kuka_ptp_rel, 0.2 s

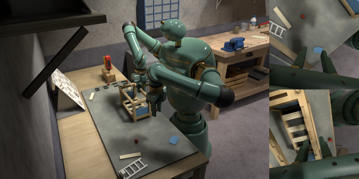R joints 148 7 -118 113 -72 70 156, 395 0 152, 1 0 -100, -100 1 -1, 28. L joints 118 64 -83 113 -125 132 -57, 462 309 199, 0 0 -100, -87 -49 0, 38. Torso joints 209. Base. Camera 852 991 763, -33 -81 -48, -91 41 -7

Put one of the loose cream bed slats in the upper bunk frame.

L: PTP_REL {A1 -0.06, A2 0.01, A3 -0.11, A4 -0.30, A5 -0.09, A6 -0.12, A7 -0.26}
